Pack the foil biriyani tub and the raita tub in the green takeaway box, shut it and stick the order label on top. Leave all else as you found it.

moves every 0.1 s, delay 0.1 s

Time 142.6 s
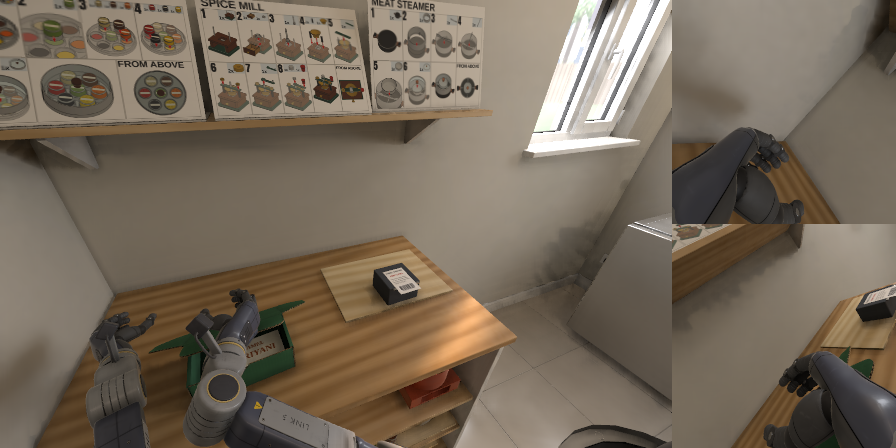C528 R438604354425523562564500577051t515514625i521579626m504579625r488580622l472582609e525630288 L380624360497526596600500503050t515486624i521421625m504421626r488420622l473418609e456633253

R518468518496500495500
R529475528496500495500e505490518
R539485534497500497500e516496514
R546494536498499498500e523503507
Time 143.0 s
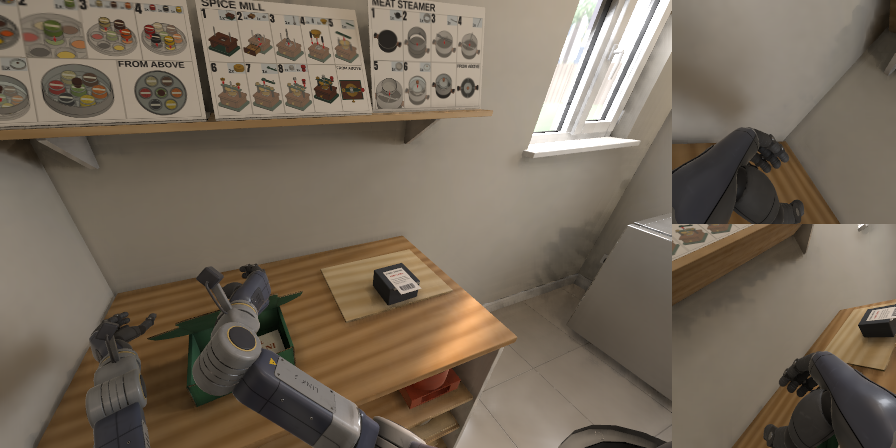C528 R445592362427532561564500577051t515514625i521579626m504579625r488580622l473582609e523626295 L380624360497526597600500503050t515486624i521421625m504421626r488420622l473418609e456633253

R549501535e527508501
R549505534
R548508534
R545513534501499500500
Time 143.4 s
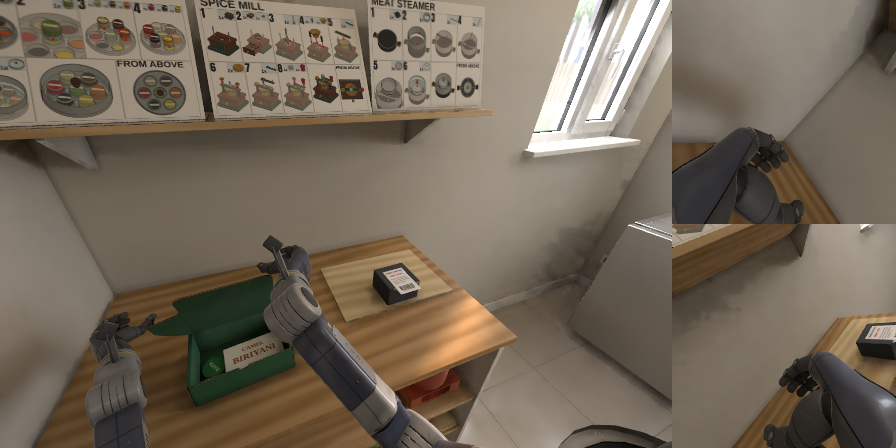C528 R465592378427534559563500577051t515514625i521579626m504579625r488580622l473582609e534628296 L380624360497526597600500503050t515486624i521421625m504421626r488420622l473418609e456633253

R541521534
R536528533500501501500
R529532527501505501500
R521534519502509502500
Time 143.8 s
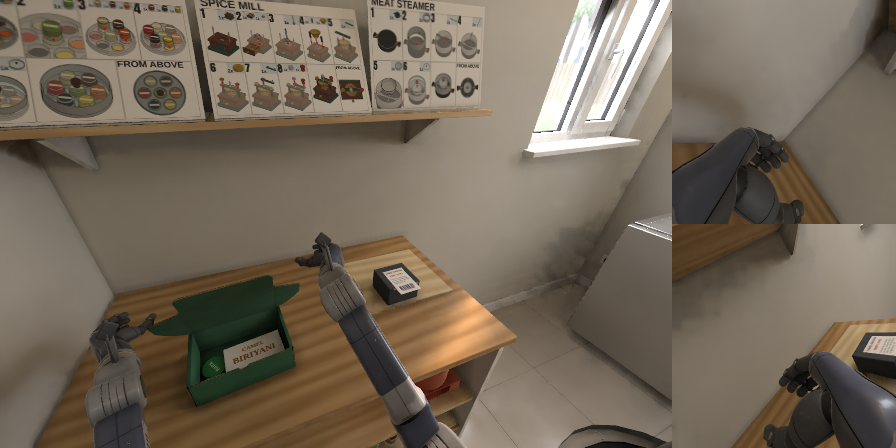C528 R483601394427534559563500578051t515514625i521579626m504579625r488580622l473582609e542632293 L380624360497526597600500503050t515486624i521421625m504421626r488420622l473418609e456633253

R512534510503512503500e498506486
R503532503504514504500e494505487 Lt500500501
R495529498503511503500
R490524495502506502500
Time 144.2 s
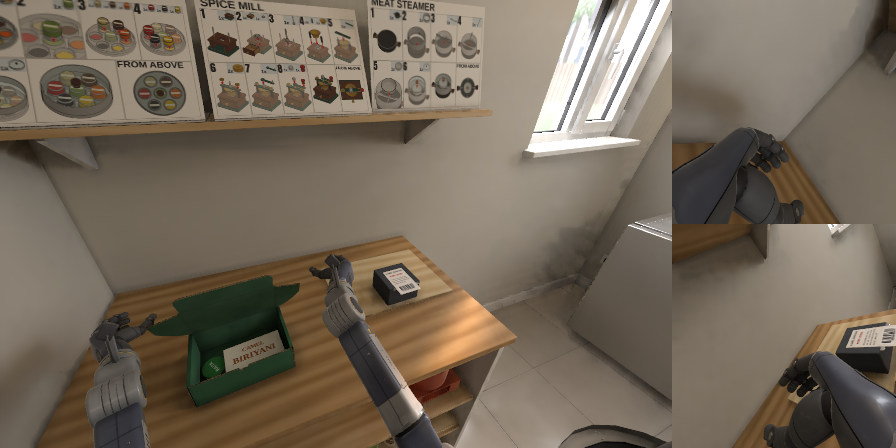C528 R490616400436528572575500566051t515514625i521579626m504579625r488580622l473582609e542635287 L380624360497526597600500503051t515486624i521421625m504421626r488420622l473418609e456633253

R491516494501503501500
R493509495
R497505497
R499501498
